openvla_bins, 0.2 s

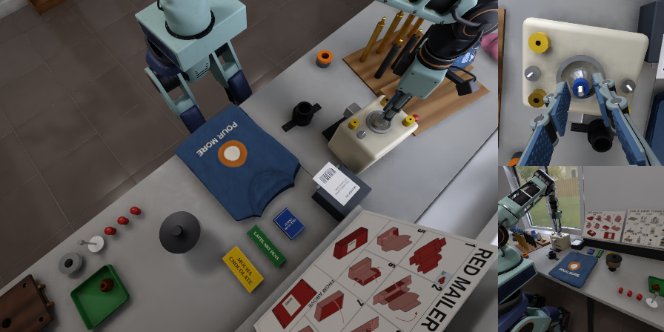R 365 -141 635, 5 37 93, -53 80 -29, 32. Base. Camera 759, -4 -36 -93

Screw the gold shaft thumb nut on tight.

127 121 112 128 128 128 59 128 128 128
